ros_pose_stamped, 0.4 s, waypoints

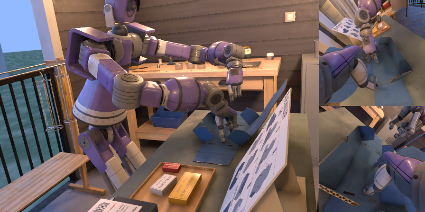R 534 -71 17, 11 -2 -99, 20 98 0, 45, tips 14 5 125, 15 86 125, 6 44 73, -10 41 64. L 530 63 116, 1 -5 -100, -18 98 -5, 29, tips 16 -16 107, 16 -77 107, 6 -44 74, -10 -40 66. Base. Camera 763 -1093 468, -43 86 -28, 90 41 -11
right_pose: {position: {x: 0.5339, y: -0.0708, z: 0.0170}, orientation: {x: 0.101, y: 0.993, z: -0.005, w: 0.056}}
right_gripper: {position: 0.0453}
right_thumb: {thumb_x: 0.0139, thumb_y: 0.0047, thumb_z: 0.1245}
right_index: {index_x: 0.0148, index_y: 0.0865, index_z: 0.1252}
right_middle: {middle_x: 0.0065, middle_y: 0.0436, middle_z: 0.0727}
right_ring: {ring_x: -0.0098, ring_y: 0.0406, ring_z: 0.0644}
left_pose: {position: {x: 0.5296, y: 0.0633, z: 0.1162}, orientation: {x: -0.089, y: 0.996, z: -0.025, w: 0.000}}
left_gripper: {position: 0.0292}
left_thumb: {thumb_x: 0.0158, thumb_y: -0.0163, thumb_z: 0.1067}
left_index: {index_x: 0.0160, index_y: -0.0774, index_z: 0.1074}
left_middle: {middle_x: 0.0063, middle_y: -0.0436, middle_z: 0.0743}
left_ring: {ring_x: -0.0100, ring_y: -0.0402, ring_z: 0.0660}
base: {forward: 0.0000, left: 0.0000, turn_left: 0.000}

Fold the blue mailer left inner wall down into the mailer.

right_pose: {position: {x: 0.5328, y: -0.0735, z: 0.0002}, orientation: {x: 0.105, y: 0.993, z: -0.012, w: 0.051}}
right_gripper: {position: 0.0462}
right_thumb: {thumb_x: 0.0144, thumb_y: 0.0050, thumb_z: 0.1250}
right_index: {index_x: 0.0148, index_y: 0.0887, index_z: 0.1261}
right_middle: {middle_x: 0.0065, middle_y: 0.0436, middle_z: 0.0728}
right_ring: {ring_x: -0.0098, ring_y: 0.0409, ring_z: 0.0634}
left_pose: {position: {x: 0.5329, y: 0.1067, z: 0.1331}, orientation: {x: -0.089, y: 0.996, z: -0.030, w: -0.001}}
left_thumb: {thumb_x: 0.0159, thumb_y: -0.0165, thumb_z: 0.1064}
left_index: {index_x: 0.0160, index_y: -0.0775, index_z: 0.1074}
left_middle: {middle_x: 0.0066, middle_y: -0.0435, middle_z: 0.0745}
left_ring: {ring_x: -0.0100, ring_y: -0.0399, ring_z: 0.0663}
base: {forward: 0.0001, left: -0.0001, turn_left: 0.000}
